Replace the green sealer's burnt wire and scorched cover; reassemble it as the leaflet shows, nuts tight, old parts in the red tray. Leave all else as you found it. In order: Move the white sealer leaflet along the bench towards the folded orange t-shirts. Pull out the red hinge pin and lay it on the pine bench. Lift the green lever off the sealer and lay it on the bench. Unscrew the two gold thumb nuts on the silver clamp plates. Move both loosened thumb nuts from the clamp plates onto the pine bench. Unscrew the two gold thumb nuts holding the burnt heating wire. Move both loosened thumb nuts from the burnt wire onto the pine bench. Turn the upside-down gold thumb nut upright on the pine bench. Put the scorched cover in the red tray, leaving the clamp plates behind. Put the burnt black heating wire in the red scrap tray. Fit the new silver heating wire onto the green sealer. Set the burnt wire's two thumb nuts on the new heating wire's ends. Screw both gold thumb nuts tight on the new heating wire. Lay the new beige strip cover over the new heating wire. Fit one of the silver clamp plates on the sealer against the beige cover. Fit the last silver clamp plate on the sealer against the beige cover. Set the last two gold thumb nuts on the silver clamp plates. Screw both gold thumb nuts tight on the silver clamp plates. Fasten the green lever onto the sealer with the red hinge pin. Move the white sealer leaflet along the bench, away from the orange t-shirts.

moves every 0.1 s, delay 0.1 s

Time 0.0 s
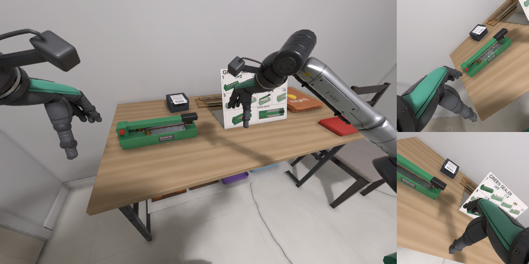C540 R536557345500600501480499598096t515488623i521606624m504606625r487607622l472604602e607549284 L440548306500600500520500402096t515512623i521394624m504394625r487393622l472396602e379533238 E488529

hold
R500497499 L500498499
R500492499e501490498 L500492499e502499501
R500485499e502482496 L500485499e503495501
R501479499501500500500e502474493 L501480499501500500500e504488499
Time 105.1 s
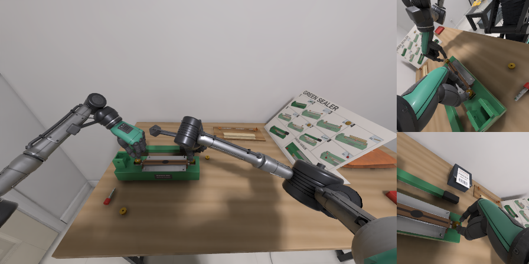C537 R497597341500600500521500598001t515534624i516558626m506543574r490540566l478539559e572573298 L442596340500600500403500523000t515463625i516444626m506457574r490460566l479461559e407563269 E488529

R500503500t501513496i502486495m500500499r500500499l500500499 L500503500
R500504500t500501500i500499500m500500501r500500501l501500500 L500503499
R501504500t501510497i502490497m500500499r500500499 L500504499
R501504500t501513495i502488495m500500497r500500497l501500497 L500504500
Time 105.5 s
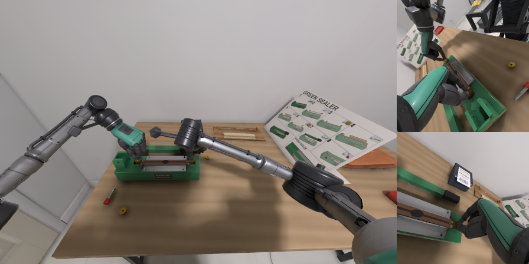C537 R497598341500600500521500598000t515539623i517553625m506543574r490540566l479539559e572573297 L442598340500600501403500523000t515462625i516444626m506457574r490460566l479461559e407563269 E488529

R500506499t500498501i500503501m500500501r500500501l500500501 L500506500
R500507499500495500500i499505501r500500501l500500501 L500507500500496500500
R500506500500475500500m500500502 L500506500500476500500
R500506500499453500500 L499504500499453500500e470516464
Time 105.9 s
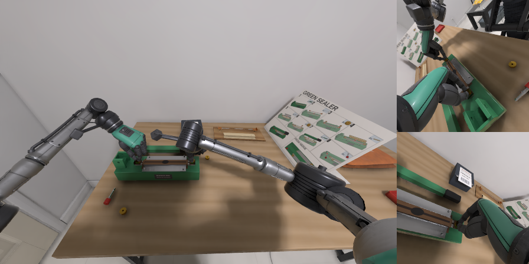C537 R497600342500600501507499600000t515538624i517552624m506543574r490540566l479539559e576573296 L442600341500600501401500510000t515462625i516445626m506457574r490460566l479461559e405566267 E488529

R500506499499440499500i499506502 L499504500499440500500
R500506499499438500500 L499504500500438500500i500499500
R500506499499441500500i499507503e527484493 L499504500500441500500
R500506500499444500500e515482500 L499504500500444499500e492515474
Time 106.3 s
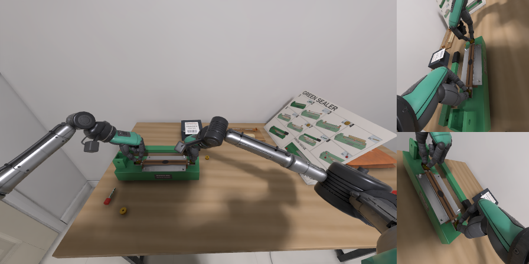C537 R497600342500600501437500578000t515538624i517553624m506543574r490540566l479539559e589569293 L442600341499600500420500440000t515462625i516444626m506457574r490460566l479461559e395570254 E488529

R500506500499445500500i499507503 L499504500500446499500e502518484
R500507500499446500500i499508502 L499504500500446500500i499500499
R500507500499444500500i499509502 L499504500500444500500t500501499
R500507500499441500500 L499504501500441500500t501502499
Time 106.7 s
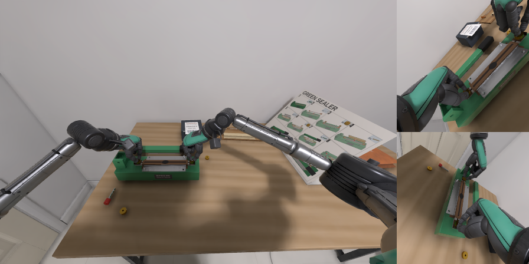C537 R497600342501600501401500512000t515538624i516553625m506543574r490540566l479539559e591563295 L442600341501600500485500401000t515461624i516443626m506457574r490460566l479461559e394575247 E488529

R499507499499438500500i499509502 L499504501499438500500i500502500e529510526
R499507499499437500500 L499504500499437501500t501494498i501507498m500500499r500500499e536507533
R499505498499448499500i499509502 L499502500499448501500t502477491i504521490m500500497r500500498l500499498e535504530
R500501498499471499500i499510502 L500498499499472501500t505463480i508535478r500500497l501500497
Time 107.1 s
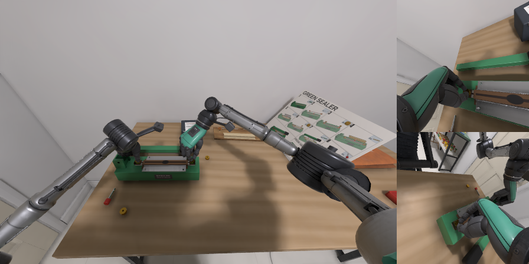C537 R497600342499600501431500427000t515538624i516554625m506543574r490540566l479539559e569560304 L442600341501600501570500429000t515462623i516444625m506456573r490460565l478461559e409580259 E488529

R501498498499502499500 L500496499499502501500t506458474i509540472m500500497r500500497l501499497
R501498498500533499500i498510502 L500496499500533501500t506461477i508537476m500500497r500500497l501499497
R501499499500553499500i500499500 L500496499500553500500t504466482i507532481m500500497r500500497
R500499499500561500500i501494499e551506478 L501496499500561500500t503469485i506529484m500500497r500500497l500500498
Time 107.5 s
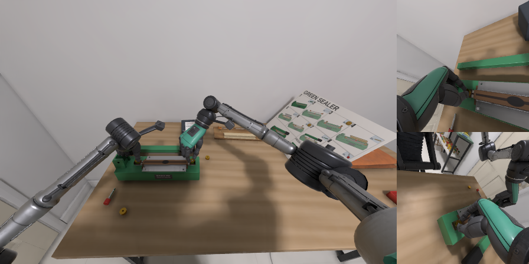C537 R497600341501600500417501445001t515538624i515563627m506543574r490540566l479539559e573561303 L442600340500600500552499415000t517460624i516444625m506456570r490460562l479460556e406580257 E488529

R500499499500561501500i501493499 L501496499501560500500t501475489i505524488m500500497r500500497l500500498e472490475
R500499499501556501500 L501496499501557499500t500481492i504519492m500500497l500500498
R500499498501553501500e525495488 L501496499501554499500t499485494i503515494m500500497r500499497l500499498
R500498499501553500500 L502496499501553499500t499488495i500513495m500500497l500499498
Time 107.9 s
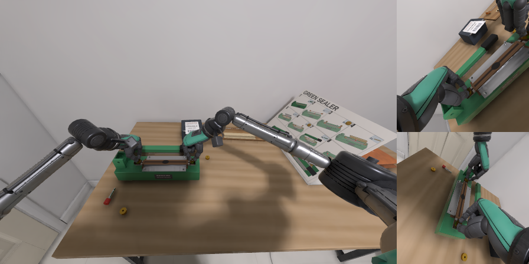C537 R497599341501600500403501525000t515537624i516556626m506543574r490540566l479539559e590562295 L442599340500600499472499404000t517455622i522447625m506456566r490460559l479460553e395575247 E488529

R500500499500553500500 L499498500501553500500t498508502i493497501m500500506r500500505l500501504
R499501500500556500500 L499499501500556499500m500500506
R499500501501559500500 L499500501499559499500m500500506
R500500501501562499500 L500500501499562499500r500500502
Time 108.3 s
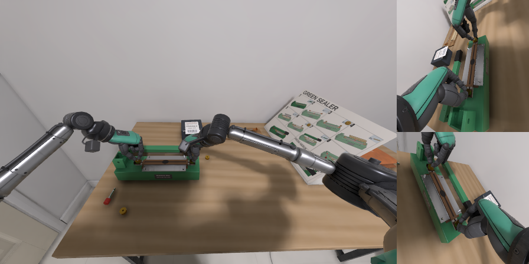C537 R497599341500600499449501586000t515537624i516556626m506543574r490540566l479539559e592563294 L442599340500600500412500452000t515461624i516444625m506456570r490460562l478460556e395571252 E488529

R500500500501562499500e451512516 L501499500500562499500t500501501m500500502r500500502l500500502
R500502499501545499500 L501501500500545499500m500500502r500500502
R500505499 L500505500m500500502r500500502
R500507499499487498500 L500506499500487501500m500500502l501500501
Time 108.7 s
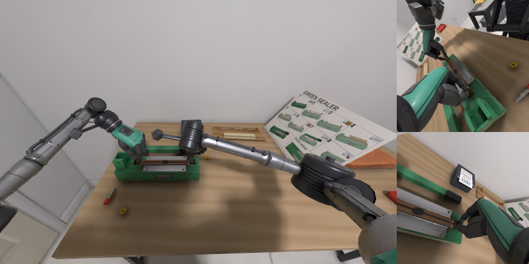C537 R497600341499600501519499598000t515537624i516556626m506543574r490540566l479539559e577568298 L442599340501600500403501523000t515463625i516444625m506456573r490460565l478461558e406565268 E488529

R500505499499459498500 L500505499499459501500
R500505499499443499500e545486486 L499505500499442501500
R500506499499438500500t499500500i500500499e542484486 L499505500499437500500l500500501
R500505499499440500500e531484490 L499505500500440500500i499497501
